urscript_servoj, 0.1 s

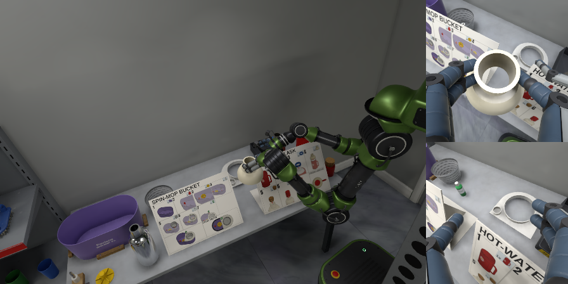R joints -45 31 81 33 -56 79, 604 327 319, 72 41 -56, 49 -87 1, 96, tips 0 -57 145, 12 56 147, -12 56 147. L joints 51 10 135 65 -109 81, 474 466 403, 73 23 -65, 30 -95 0, 49, tips 0 33 144, 12 -33 146, -12 -33 146. Torso joints 633. Base. Camera -257 976 1205, 73 -34 -60, -51 -85 -14
servoj([-0.7808, 0.5401, 1.4164, 0.5782, -0.9750, 1.3780]) # right
rq_move(61) # right
set_thumb([0.000, -0.057, 0.145]) # right
set_index([0.012, 0.056, 0.147]) # right
set_middle([-0.012, 0.056, 0.147]) # right
servoj([0.8878, 0.1749, 2.3528, 1.1355, -1.9062, 1.4145]) # left
rq_move(155) # left
set_thumb([0.000, 0.033, 0.144]) # left
set_index([0.012, -0.033, 0.146]) # left
set_middle([-0.012, -0.033, 0.146]) # left
set_torso([0.633])
set_base([0.000, 0.000, 0.0000])

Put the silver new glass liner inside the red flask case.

servoj([-0.7752, 0.5352, 1.4254, 0.5838, -0.9790, 1.3756]) # right
rq_move(59) # right
set_thumb([0.000, -0.058, 0.145]) # right
servoj([0.8787, 0.1731, 2.3616, 1.1291, -1.9053, 1.4205]) # left
rq_move(185) # left
set_thumb([0.000, 0.000, 0.133]) # left
set_index([0.012, -0.004, 0.136]) # left
set_middle([-0.012, -0.005, 0.137]) # left
set_base([-0.010, 0.040, 0.0154])
